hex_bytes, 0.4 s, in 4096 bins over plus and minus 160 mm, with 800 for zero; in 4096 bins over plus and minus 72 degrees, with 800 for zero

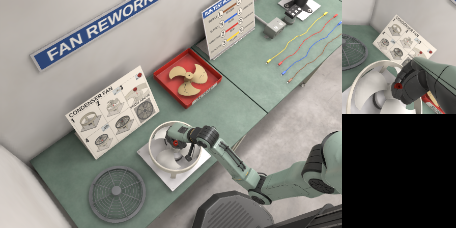R 85 1254 500, 0 100 -1, -77 0 64, 18, tips 21 38 148, 28 74 149, 5 76 150, -16 70 146. Base. Camera 1406, 4 89 46, 100 -5 0

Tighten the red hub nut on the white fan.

7FF80F7F9800806BBAF6F7E77F57FF7FF80E800800800800800800800800800800
